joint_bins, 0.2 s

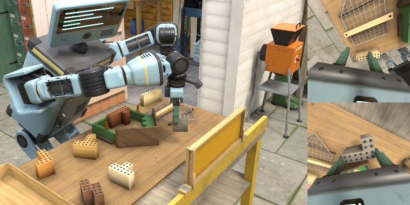R joints 138 7 -96 53 -74 96 23, 627 -62 141, 0 0 -100, 40 -92 0, 88. L joints 142 50 -88 112 109 -102 18, 452 232 161, 0 0 -100, -73 -69 0, 53. Torso joints 344. Base. Camera 1091 -1177 754, -41 81 -42, 90 45 -1

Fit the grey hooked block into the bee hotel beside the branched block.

139 147 130 178 137 126 181 178 128 128 128 128 128 128 128 124 127 128 128 128
